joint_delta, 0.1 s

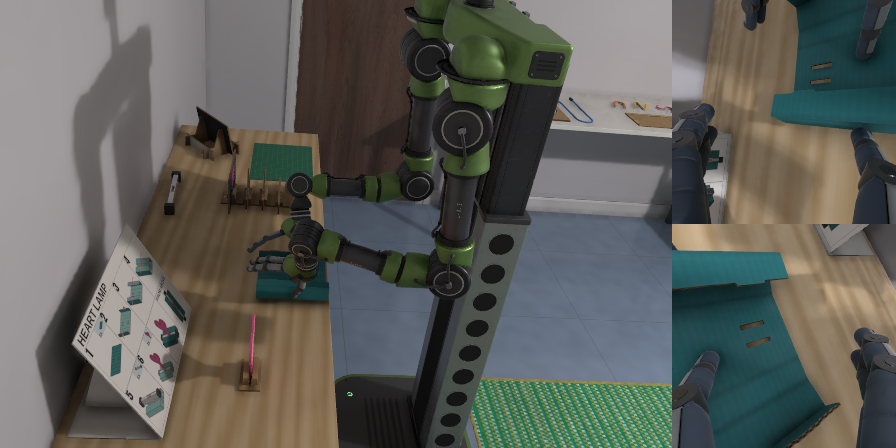R joints -4 -11 102 34 -96 5, 445 -74 51, 54 46 -71, 84 -30 45, 126, tips 0 -74 146, 12 74 147, -12 74 147. L joints -14 -13 112 20 -98 0, 439 53 88, 56 -44 -70, -78 -1 -62, 126, tips 0 76 145, 12 -74 147, -12 -74 147. Torso joints 705. Base. Camera 443 1379 1098, -10 -85 -53, -99 5 10

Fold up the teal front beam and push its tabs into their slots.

R489487495487541492500t500490495i500500500m500500500 L497497500513513513500t500499501i500500500m500499500 T499 B500500500
